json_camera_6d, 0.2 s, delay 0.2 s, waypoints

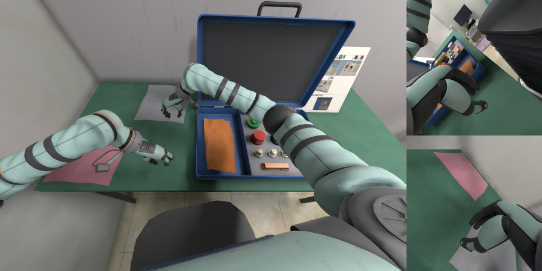R -124 -85 572, -3 53 85, -100 -2 -2, 28, tips 13 19 104, 17 60 105, 4 60 105. L -144 92 459, -3 53 85, -100 -2 -2, 22, tips 13 -22 104, 17 -57 106, 3 -57 105. Base. Head -12 49. Camera 1324, 3 -53 -85
{"right": {"position": [-0.124, -0.085, 0.572], "rotation": [-0.004, 0.848, -0.530, -0.999, -0.020, -0.025], "gripper": 0.028, "thumb": [0.013, 0.019, 0.104], "index": [0.017, 0.060, 0.105], "middle": [0.004, 0.060, 0.105]}, "left": {"position": [-0.144, 0.092, 0.459], "rotation": [-0.008, 0.846, -0.533, -1.000, -0.022, -0.021], "gripper": 0.022, "thumb": [0.013, -0.022, 0.104], "index": [0.017, -0.057, 0.106], "middle": [0.003, -0.057, 0.105]}, "base": [0.000, 0.000, 0.000], "head": [-0.202, 0.851]}

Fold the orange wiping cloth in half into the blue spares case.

{"right": {"position": [-0.124, -0.086, 0.573], "rotation": [-0.005, 0.848, -0.530, -0.999, -0.023, -0.027], "gripper": 0.028, "thumb": [0.013, 0.019, 0.104], "index": [0.017, 0.060, 0.105], "middle": [0.004, 0.060, 0.105]}, "left": {"position": [-0.144, 0.091, 0.460], "rotation": [-0.007, 0.845, -0.534, -0.999, -0.023, -0.023], "gripper": 0.022, "thumb": [0.013, -0.021, 0.105], "index": [0.017, -0.057, 0.106], "middle": [0.003, -0.057, 0.105]}, "base": [0.000, 0.000, 0.000], "head": [-0.202, 0.851]}
